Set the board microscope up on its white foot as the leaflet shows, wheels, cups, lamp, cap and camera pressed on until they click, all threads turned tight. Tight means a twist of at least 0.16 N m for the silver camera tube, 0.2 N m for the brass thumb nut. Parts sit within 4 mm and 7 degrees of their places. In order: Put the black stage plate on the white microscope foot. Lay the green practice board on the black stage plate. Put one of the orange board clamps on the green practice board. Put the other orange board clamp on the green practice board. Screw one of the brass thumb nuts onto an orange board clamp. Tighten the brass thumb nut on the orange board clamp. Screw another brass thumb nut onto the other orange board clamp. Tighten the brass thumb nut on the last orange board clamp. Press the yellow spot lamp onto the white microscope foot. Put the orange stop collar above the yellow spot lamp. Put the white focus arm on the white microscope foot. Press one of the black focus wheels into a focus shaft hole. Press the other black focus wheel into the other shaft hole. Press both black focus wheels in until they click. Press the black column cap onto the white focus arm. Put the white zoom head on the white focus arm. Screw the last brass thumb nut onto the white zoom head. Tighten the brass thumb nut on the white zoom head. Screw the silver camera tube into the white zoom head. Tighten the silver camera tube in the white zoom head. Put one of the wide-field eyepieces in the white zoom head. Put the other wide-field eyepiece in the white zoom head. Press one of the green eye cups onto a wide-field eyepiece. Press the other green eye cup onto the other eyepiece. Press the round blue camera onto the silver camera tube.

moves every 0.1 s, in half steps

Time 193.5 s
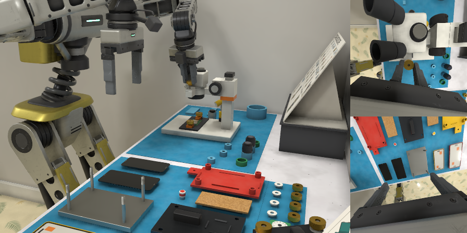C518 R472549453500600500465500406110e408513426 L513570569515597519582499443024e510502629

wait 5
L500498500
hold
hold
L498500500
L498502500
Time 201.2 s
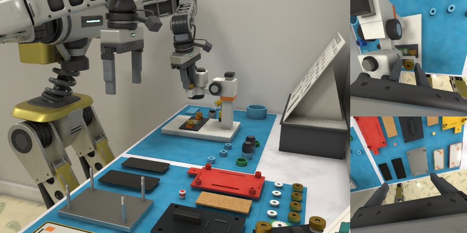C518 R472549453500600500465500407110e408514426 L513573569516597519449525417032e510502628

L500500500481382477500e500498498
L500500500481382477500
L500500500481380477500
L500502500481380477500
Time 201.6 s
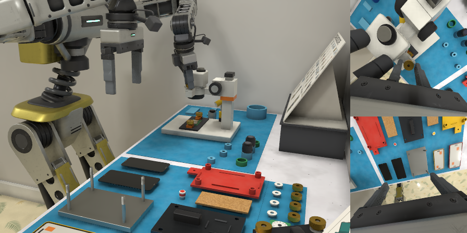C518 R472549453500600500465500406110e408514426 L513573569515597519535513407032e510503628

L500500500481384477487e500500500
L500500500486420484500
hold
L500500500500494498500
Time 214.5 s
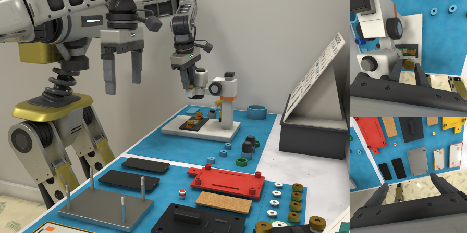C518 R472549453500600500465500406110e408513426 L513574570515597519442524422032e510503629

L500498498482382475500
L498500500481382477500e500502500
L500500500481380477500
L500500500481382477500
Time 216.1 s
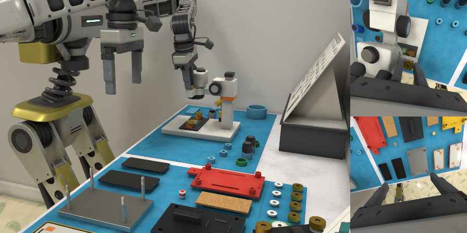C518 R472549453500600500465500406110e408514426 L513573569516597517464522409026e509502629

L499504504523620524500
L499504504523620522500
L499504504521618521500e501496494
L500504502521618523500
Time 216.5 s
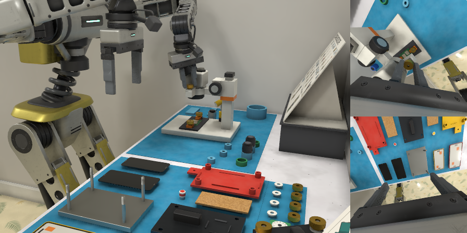C518 R472549453500600500465500407110e408514426 L513573569516597518403519484025e510502629

L500504502520620525500
L502504502520620525500e500498498
L501504504519618523500
L502504502519618523500
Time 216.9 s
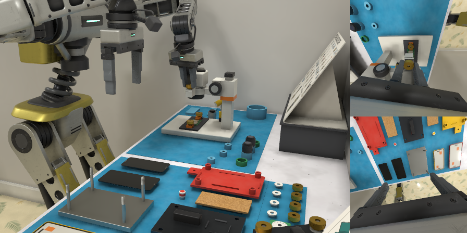C518 R472549453500600500465500406110e408514426 L513574569516597518425500566024e509502629

L500502502521618523500e501496496
L500502502523618524500
L500502502523620524500
L500502502522620526500e501496492
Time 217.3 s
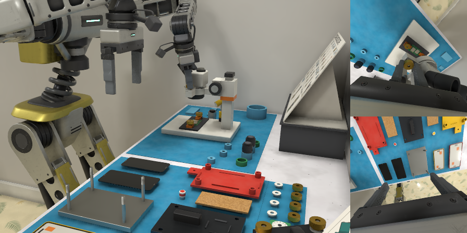C518 R472549453500600500465500406110e408513426 L513574569516597517503482598025e509501629

L500502502523618524500
L500504502523618522500
L500504502523620522500
L500504502523620524500e501496492
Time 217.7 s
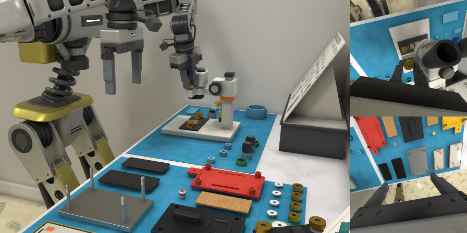C518 R472549453500600500465500406110e408513426 L513574569515597518579477557025e510501628

L500504502517596519500
L502504502509552509500
hold
hold
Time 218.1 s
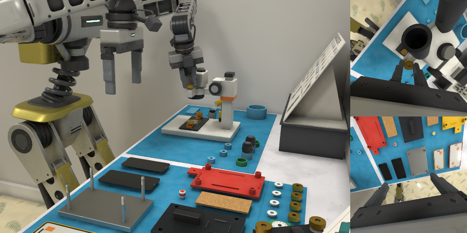C518 R472549453500600500465500406110e408514426 L513574569516597518597481515025e509500628

L500500500500500500500
hold
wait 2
L500500500500500500510
L500500500500500500507
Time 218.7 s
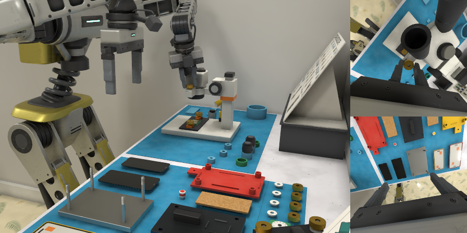C518 R472549453500600500465500406110e408514426 L513574569515597518597482514035e509500628

hold
hold
L500500500500498498500
L500502500495464493500
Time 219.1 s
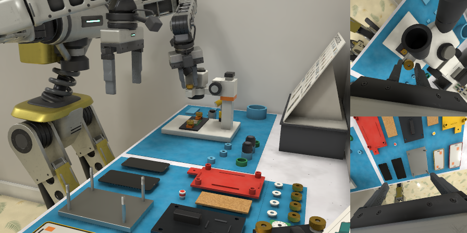C518 R472549453500600500465500406110e408514426 L513574569516597519597481518032e509500628

L502504502488418484500
L502502502483390479500e500502500
L500500500481382477500
L500500500481380477500
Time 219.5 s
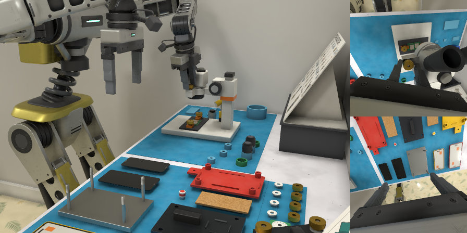C518 R472549453500600500465500406110e408514426 L513574569515597519552476582032e510501628

L500502500481380477500e500500500
L500500500482382475500
L500498500482382475500
L500500500481382477500e500500500
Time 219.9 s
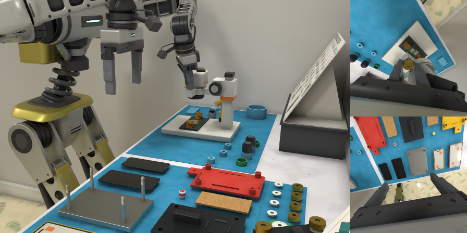C518 R472549453500600500465500406110e408514426 L513574569515597519466487593032e510502628

L500500500481382477500
L500500500481382477500
L500500500481380477500
L500500500481380477500e500502500
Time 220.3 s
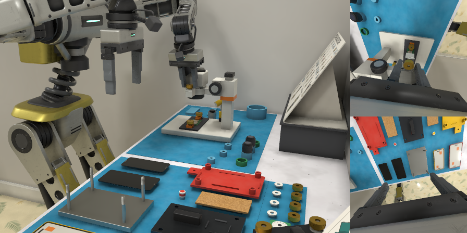C518 R472549453500600500465500406110e408514426 L513574569515597519406508534032e510502629

L498500500482382475500
L498500500482382475500e500498498
L500502500481382477500
L500500500481380477500
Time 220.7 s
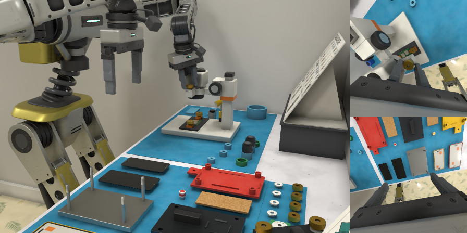C518 R472549453500600500465500406110e408514426 L513574569516597519416523450032e510502628

L500500500481380477500e500500500
L500500500481382477500
L500500500481382477500
L500500500481382477500e500500500
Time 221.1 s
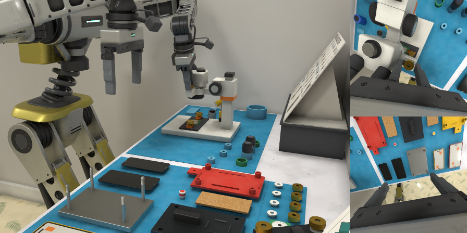C518 R472549453500600500465500406110e408514426 L513574569515597519478522405032e510503628

L500500498482382475500
L500500498482380475500
L500500500481382477483e500502502
L502500502486416484500
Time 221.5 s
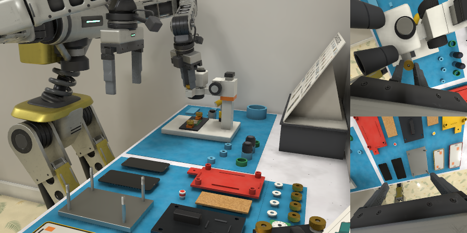C518 R472549453500600500465500406110e408514426 L513574569515597519567504426025e510503628

L500500502493462493500
hold
L500500500500502500500
L500500500507536507500
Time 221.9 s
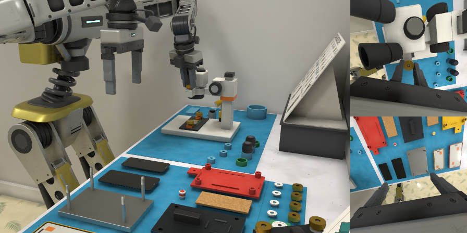C518 R472549453500600500465500406110e408514426 L513574569515597519572502430024e510503629

L500500502514582516500
L500500502519610523500e500496500
L500502502522618526500
L500502502525618524500
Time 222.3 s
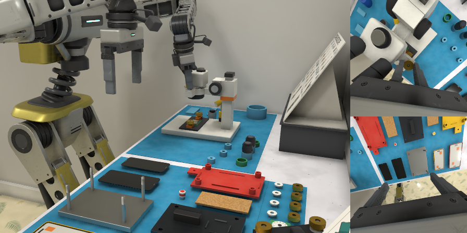C518 R472549453500600500465500406110e408514426 L513574569516597516500517401025e509503630

L500502502525618524500e502494486
L500502502525618524500
L499504504525620522500
L499504504525620522500e503496490
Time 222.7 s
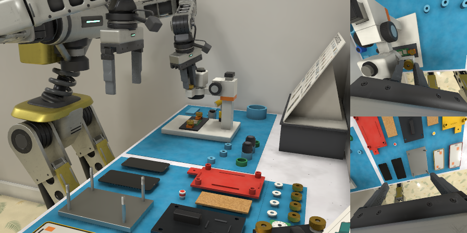C518 R472549453500600500465500406110e408514426 L513574569515597517423522440025e509503630

L499504504523620522500
L500504502523618522500
L502504502521618521500e501496494
L502504502521620523500
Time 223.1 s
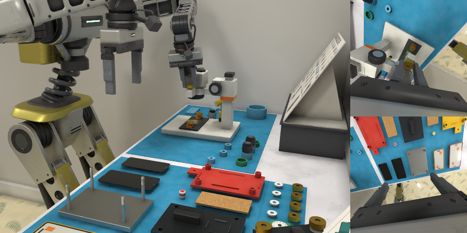C518 R472549453500600500465500406110e408514426 L513573569515597519403511524024e510502628

L502504502521620523500
L500506502521618523500e501496496
L500504502520618525500
L502504502520618525500
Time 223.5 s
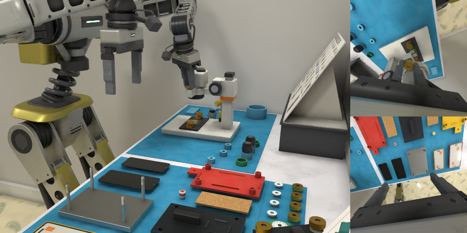C518 R472549453500600500465500406110e408514426 L513574569516597517456491589025e509501629

L502502502522618526500
L502502502525620524500e503498492
L502504502525620524500
L502504502525620524500e502490486
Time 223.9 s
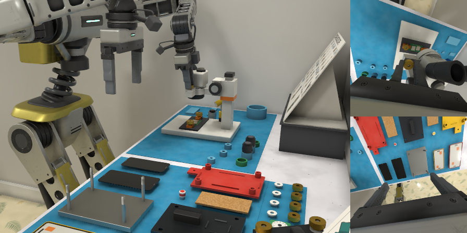C518 R472549453500600500465500406110e408514426 L513574569515597517541478589025e509502629

L502504502525620522500
L500504502523620522500
L500506502521620521500
L499506504516588517500
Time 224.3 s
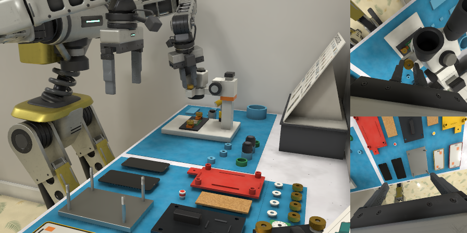C518 R472549453500600500465500406110e408514426 L513573569515597518595481526025e509501628

L502506502509542507500
hold
hold
L500500500500500500500
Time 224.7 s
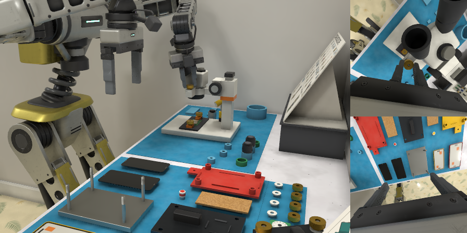C518 R472549453500600500465500406110e408514426 L513573569515597518597482516025e509501628

hold
hold
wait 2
L502500500500500500510
L502500500500500500508
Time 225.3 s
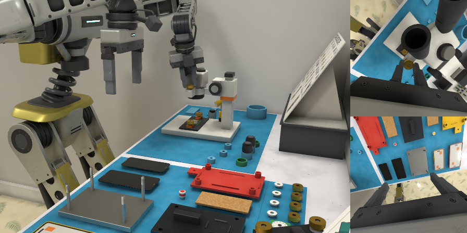C518 R472549453500600500465500406110e408514426 L513573569514597518597483516025e509501629

hold
hold
L498490498502500498500
L495472495502502498500
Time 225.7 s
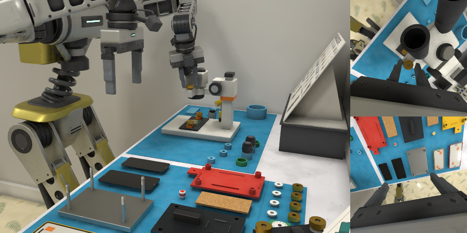C518 R472549453500600500465500406110e408514426 L513573569514597519597482516033e509501628

L497444495500496498500
L502416502498486500500
L518406513498474502510
L539420526495460503500e479474529
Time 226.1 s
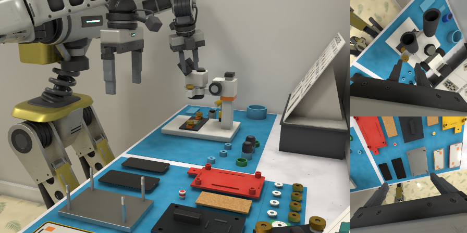C518 R472549453500600500465500406110e408514426 L514557570513597519595482525041e507495630

L563450540493446505500e480490535
L583484555491432505500e484508540
L586512572490422502500
L578532589490416500500
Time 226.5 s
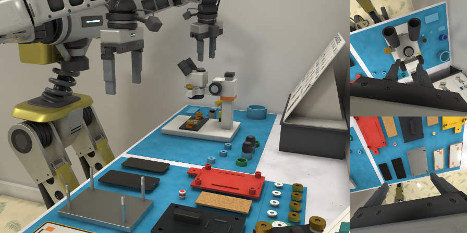C518 R472549453500600500465500406110e408514426 L530552581501599516573488567043e503496639

L557548602490414499500
L534558608490414497500
L515574601491416493500e448542575
L505592586491416493500e450540563
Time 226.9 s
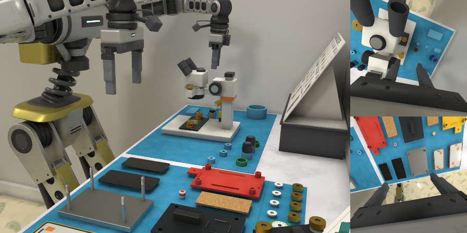C518 R472549453500600500465500406110e408514426 L538564603496600507519494598043e495505654

L501608563491420491500
L501620545493424491500
L502622527497440493500
L504616517499464496500
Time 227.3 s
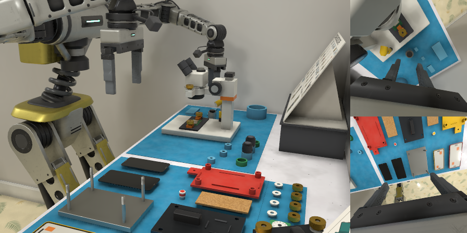C518 R472549453500600500465500406110e408514426 L538588613499600500465499594043e489514661

L503596509498482498500
L499570504
L500540500e511504492
Le507498495
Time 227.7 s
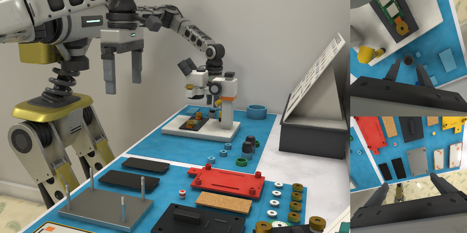C518 R472549453500600500465500406110e408513426 L539604614500600500458500591043e492517659

hold
hold
hold
hold
L500510500
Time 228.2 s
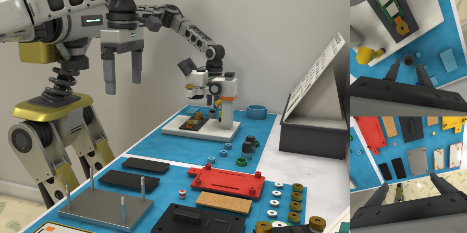C518 R472549453500600500465500406110e408513426 L539605614500600500458500591043e492517658

L500522500
L500534500502500498500
L500538500
L502536500
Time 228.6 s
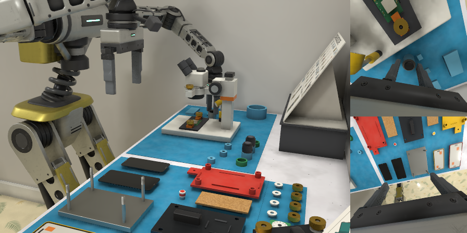C518 R472549453500600500465500406110e408513426 L539612614501600501458500591043e494519657

L500530500
L500520500
L500510500500500500485
hold
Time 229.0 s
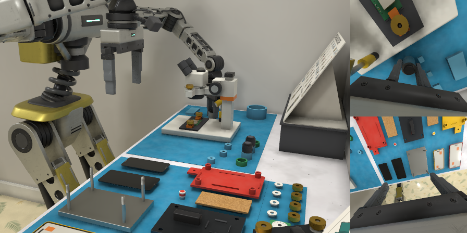C518 R472549453500600500465500406110e408513426 L539615614501600501458500591032e495520655

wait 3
L500500500500500500495
hold
hold
L500478500500498500500
L498456500500492500500
L498434498500470500500
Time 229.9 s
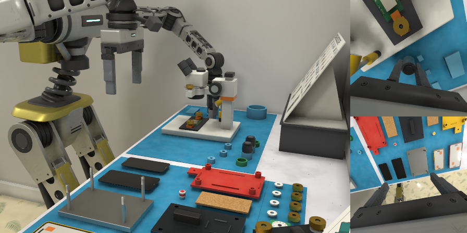C518 R472549453500600500465500406110e408513426 L539611614501600501456500590032e494519657

L499424496500446500500
L499424496500426500500
L499434496500414502500
L497440495500410502500
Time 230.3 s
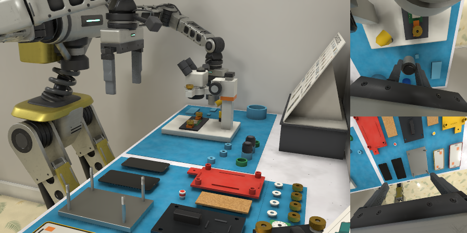C518 R472549453500600500465500406110e408513426 L538596614500600500418500558032e490516660

L497444493500408500500
L495444491500408500500
L495444491500406500500
L495446491500406500500
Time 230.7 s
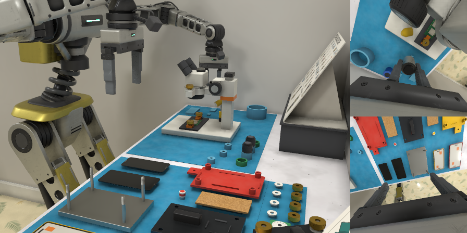C518 R472549453500600500465500406110e408513426 L537583612500600500400500494032e488514662

L496446489500408500500
L492446485500408500500e498484500
L491448482500408500500e500482498
L489450478500406500500e503484496
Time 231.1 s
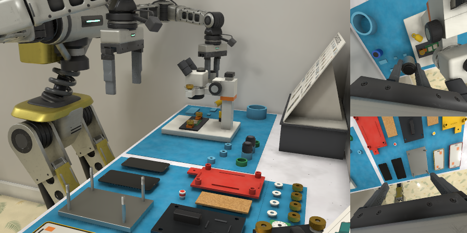C518 R472549453500600500465500406110e408514426 L536572609500600500426500433032e487512662

L489450476500406502500
L488452474498408500500
L486454472500408500500
L484456469500406500500
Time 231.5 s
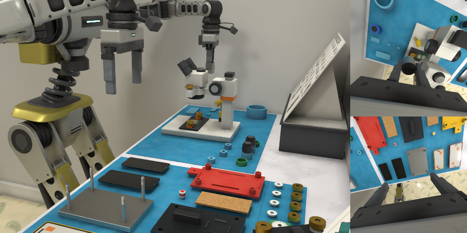C518 R472549453500600500465500406110e408514426 L533562604500600499485499401032e489509661

L484456469500406500500e510478487
L485458467498408500500e508476489
L483458467498408500500
L483458465500408500500
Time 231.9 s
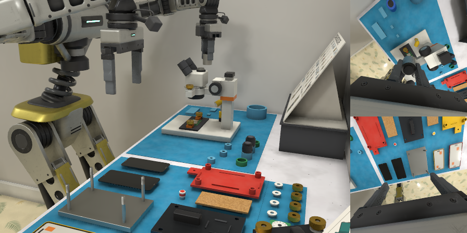C518 R472549453500600500465500406110e408514426 L530553597501600499550499413032e491505658

L481458463500410500500
L480462459500422500500
L478472458500438500500
L479504463500456500500e513482480
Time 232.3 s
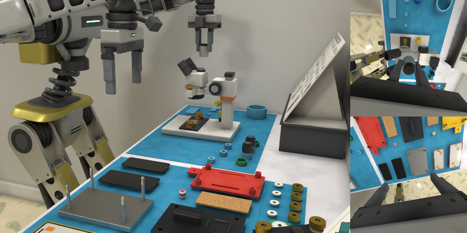C518 R472549453500600500465500406110e408514426 L526545588501600500589499454032e494500653

L484534469500472500500
L492546483
L497542493
L500524498
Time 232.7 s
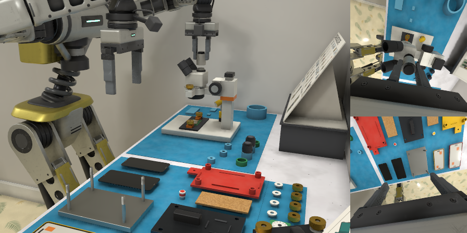C518 R472549453500600500465500406110e408514426 L523553584501600500594499465032e496500651

L500508500
hold
hold
L500500500
L502502500498500500500
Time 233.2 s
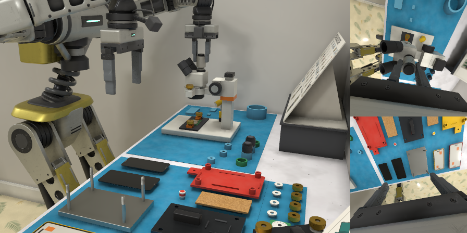C518 R472549453500600500465500406110e408514426 L523554584501600500594499465032e496501651

L502504500
L500504500
L500506500
L500506500
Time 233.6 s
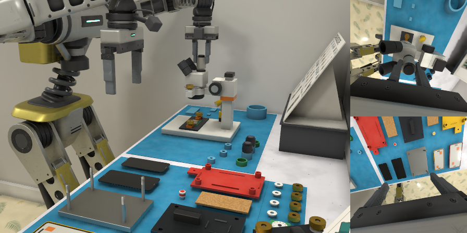C518 R472549453500600500465500406110e408514426 L524555584501600499594498465032e496501651

hold
L500504500
L500500500
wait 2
L500500500500548500500
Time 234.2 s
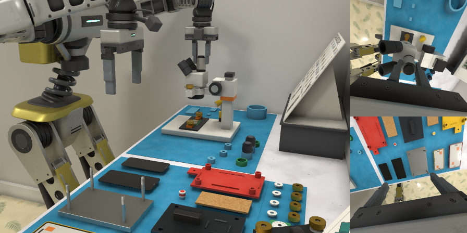C518 R472549453500600500465500406110e408514426 L524556584502600499592498462032e496502651

L500500500502596500500e500502502
L500500500502618500500
L500500500502618500500
L500500502502618500500e500502500
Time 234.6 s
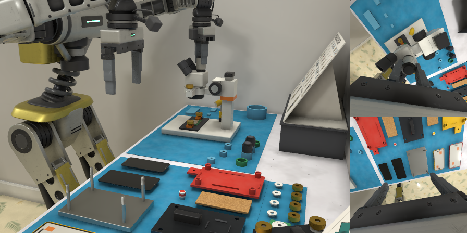C518 R472549453500600500465500406110e408514426 L524556584501600499533499406032e497503651

L500500502502620500500
L500500502502620500500
L500500502502620500500
L500500502502620500500e500500502
